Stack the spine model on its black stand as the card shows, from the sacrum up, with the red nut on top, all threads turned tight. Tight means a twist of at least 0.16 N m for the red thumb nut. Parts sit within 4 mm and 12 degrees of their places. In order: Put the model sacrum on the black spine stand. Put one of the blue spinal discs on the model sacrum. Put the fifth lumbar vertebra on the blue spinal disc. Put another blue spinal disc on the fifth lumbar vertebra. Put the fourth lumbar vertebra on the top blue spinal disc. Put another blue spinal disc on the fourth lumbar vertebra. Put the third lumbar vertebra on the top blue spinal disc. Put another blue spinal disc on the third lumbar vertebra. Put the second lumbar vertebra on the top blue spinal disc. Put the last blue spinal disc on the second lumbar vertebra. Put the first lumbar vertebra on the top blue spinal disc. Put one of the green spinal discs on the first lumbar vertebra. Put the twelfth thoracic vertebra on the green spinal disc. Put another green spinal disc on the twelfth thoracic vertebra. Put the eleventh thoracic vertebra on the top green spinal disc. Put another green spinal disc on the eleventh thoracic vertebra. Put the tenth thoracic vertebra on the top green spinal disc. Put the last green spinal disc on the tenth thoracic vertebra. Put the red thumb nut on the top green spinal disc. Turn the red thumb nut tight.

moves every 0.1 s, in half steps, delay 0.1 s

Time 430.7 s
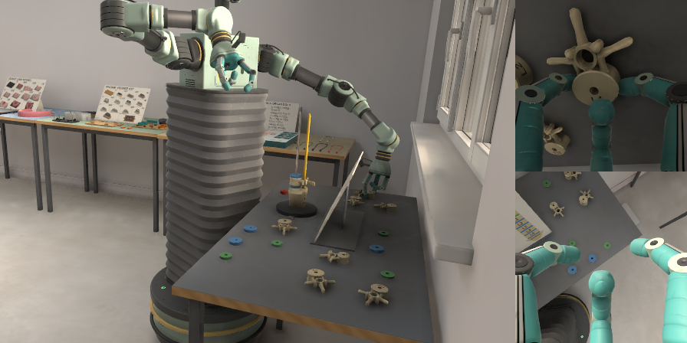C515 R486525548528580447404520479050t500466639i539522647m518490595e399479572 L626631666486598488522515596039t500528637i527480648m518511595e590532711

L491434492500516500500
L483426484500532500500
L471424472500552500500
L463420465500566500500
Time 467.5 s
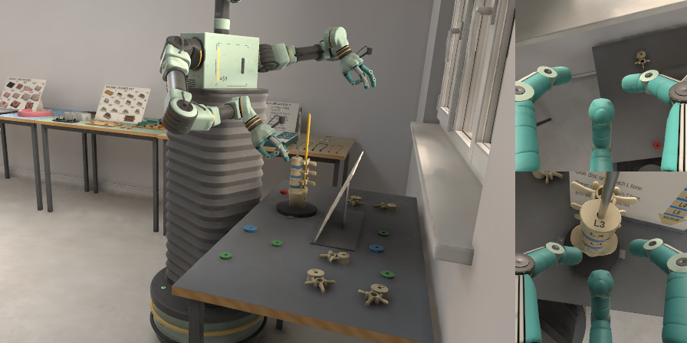C515 R525589620564574480450521416048t500468638i537522646m518489595e440548580 L610525686556580480494480402051t500534639i539477647m518511595e588486766

R435570383501522503500
R443574378501526503500e406492497
R445576379501530503500e419494500
R437570382502532501500e426494505
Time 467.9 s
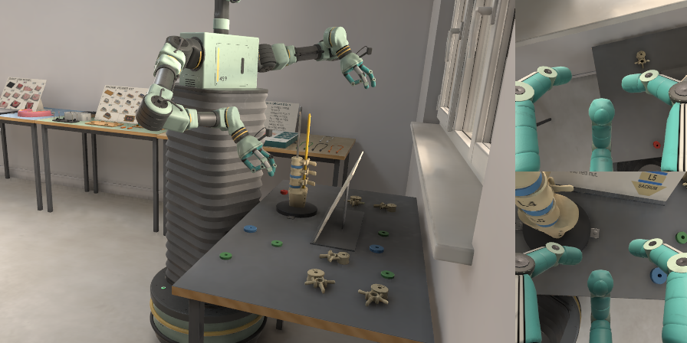C515 R513600602560575473440521423048t500468638i537522646m518489595e421545577 L610525686556580480494480402051t500534639i539477647m518511595e588486766

R430564383502532501500e430490505
R427558386502528501500e433484504
R432552395500522500500
R447546414500514500500
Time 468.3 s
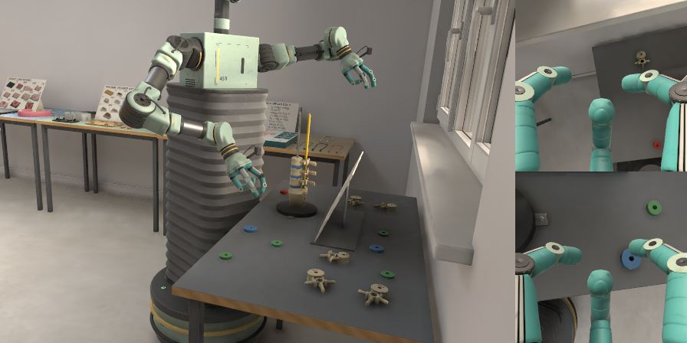C515 R503611582554576464427521435048t500468638i537522646m518489595e409544578 L610525686556580480494480402051t500534639i539477647m518511595e588486766

R463538439500510500500
R478530465
R488522482500504500500
R494514493
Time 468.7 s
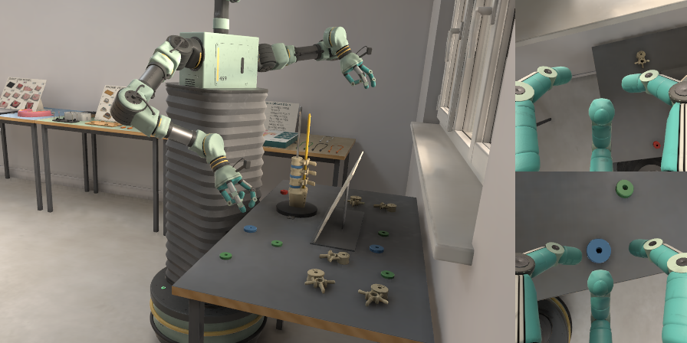C515 R495619569551577460422521441048t500468638i537522646m518489595e404542579 L610525686556580480494480402051t500534639i539477647m518511595e588486766

R498506499
hold
hold
hold
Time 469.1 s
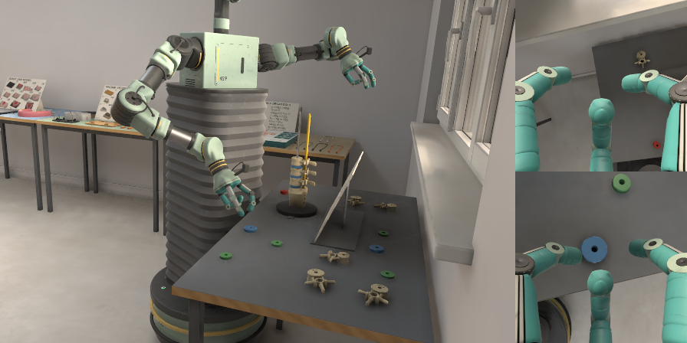C515 R495621568550576460422521441048t500468638i537522646m518489595e404543579 L610525686556580480494480402051t500534639i539477647m518511595e588486766

R506516502t500500499
R513536501
R517554501
R515556500t500501499
R511548500
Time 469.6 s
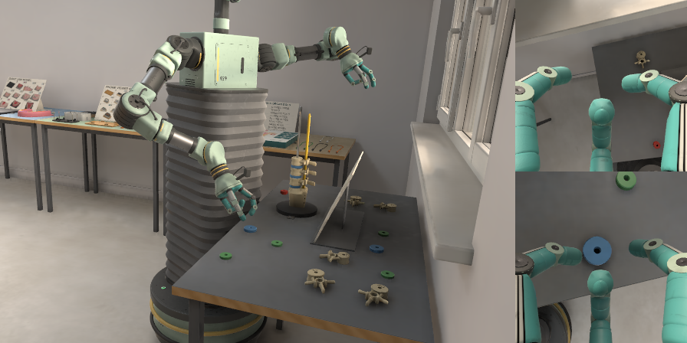C515 R497626568550577460422521441048t500468638i537522646m518489595e406546580 L610525686556580480494480402051t500534639i539477647m518511595e588486766

R504536500
R502526501
R500516500
R500508500
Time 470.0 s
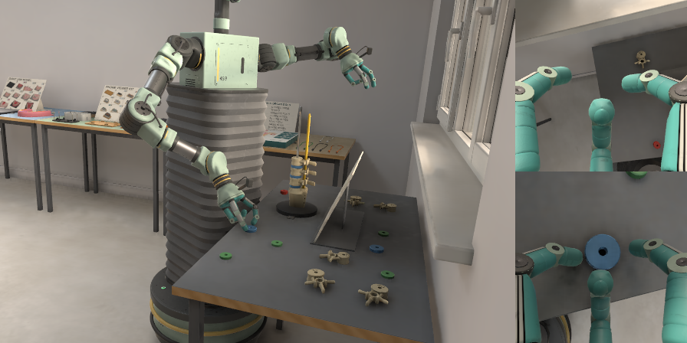C515 R498633568550577460422521441047t500469637i537522646m518489595e410550582 L610525686556580480494480402051t500534639i539477647m518511595e588486766

Rt500501499
Rt500499499
hold
Rt500498499
Rt500499499
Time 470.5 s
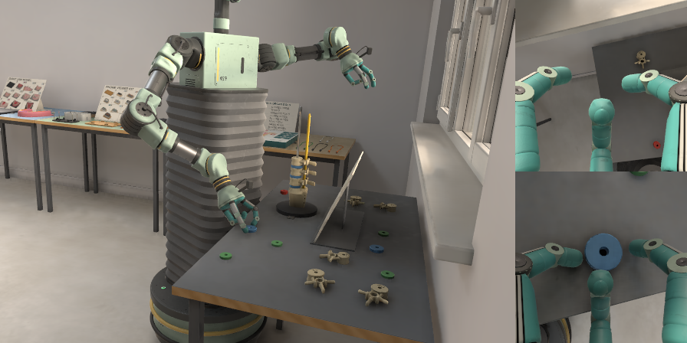C515 R498634568551576460422521441047t500469635i537522646m518489595e410551582 L610525686556580480494480402051t500534639i539477647m518511595e588486766

Rt500502500i496498501
Rt500507499
hold
Ri495497500
Ri495497500
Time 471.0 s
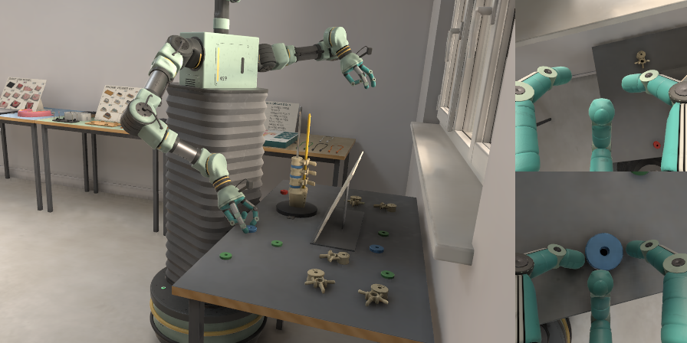C515 R499634568551576460422521441042t500473634i534520647m518489595e410551582 L610525686556580480494480402051t500534639i539477647m518511595e588486766

Ri495497500
Ri495497499
Ri494497499
hold
Ri495498499
hold
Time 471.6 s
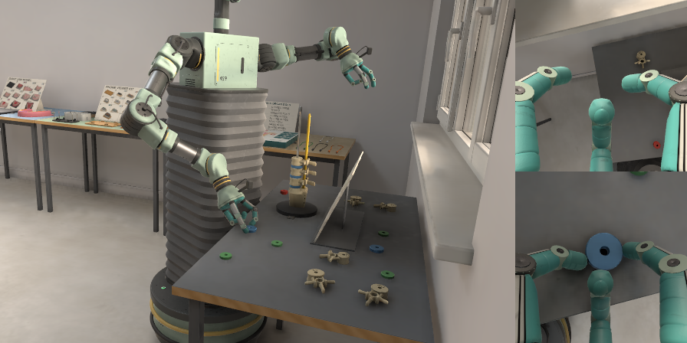C515 R498634568550576460422521441038t500475634i531517647m518489595e410551582 L610525686556580480494480402051t500534639i539477647m518511595e588486766

hold
R497496501
R497492501
R497484501
R499478502
R500470500i498497500
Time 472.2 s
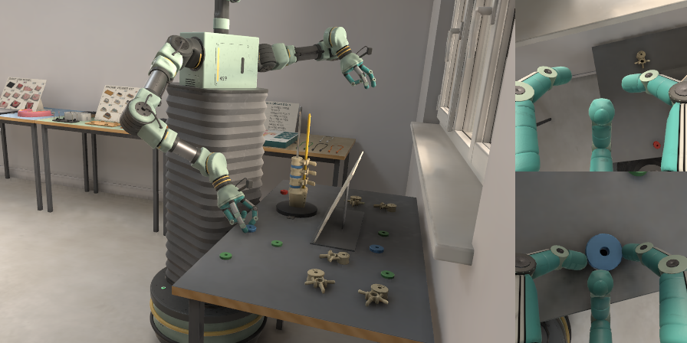C515 R498633568550577460422521441038t500474634i529518647m518489595e410551582 L610525686556580480494480402051t500534639i539477647m518511595e588486766

R499464502i499497500
R499452502
R504438506
R515418515500502500500t500502499
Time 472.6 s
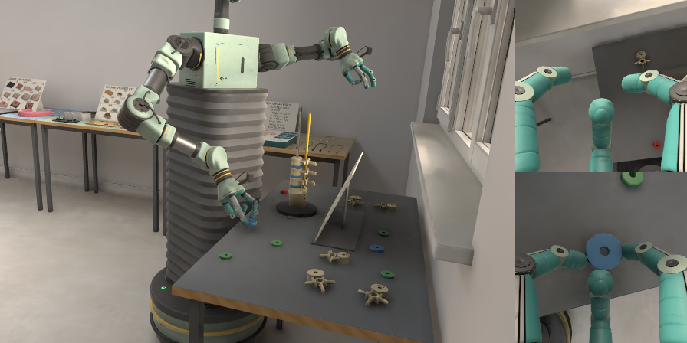C515 R498627568550577460422521441038t500474634i530518648m518489595e409548580 L610525686556580480494480402051t500534639i539477647m518511595e588486766

R526400526
R537380542
R547368553500504500500
R554362562500506500500
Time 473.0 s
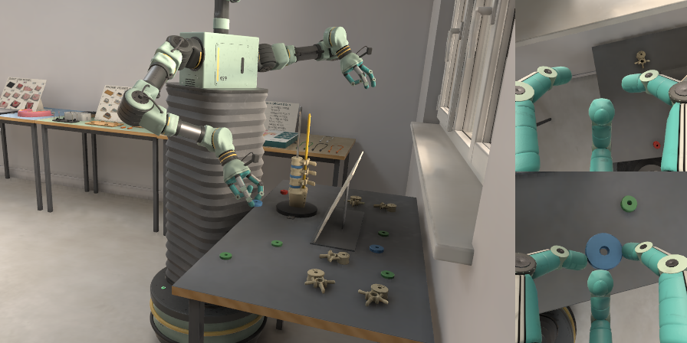C515 R503610573550577459421521442038t500475634i530518648m518489595e409542577 L610525686556580480494480402051t500534639i539477647m518511595e588486766

R557362566500508500500
R556362567500508500500
R554360567499508502500
R550358567499510502500
